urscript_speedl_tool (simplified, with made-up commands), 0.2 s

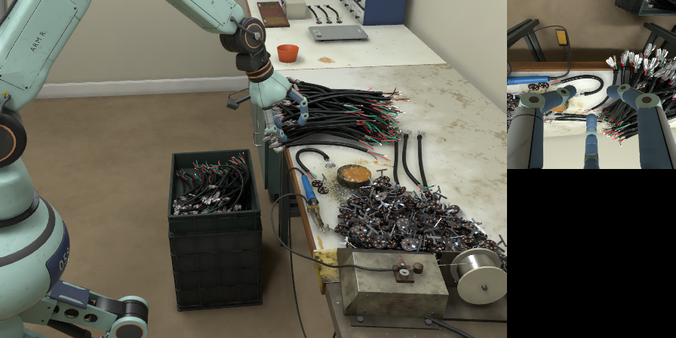R 74 558 1089, 40 91 12, 35 -27 90, 53, tips 0 -35 147, 30 17 146, -30 17 146. Camera 1411, -1 53 85, 100 1 0

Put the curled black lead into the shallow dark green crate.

speedl(in_tool([0.029, -0.025, 0.088, 0.00, 0.00, 0.00]), a=5)
rq_move(159)
set_thumb([0.000, 0.000, 0.000])
set_index([0.000, 0.000, 0.000])
set_middle([0.000, 0.000, 0.000])
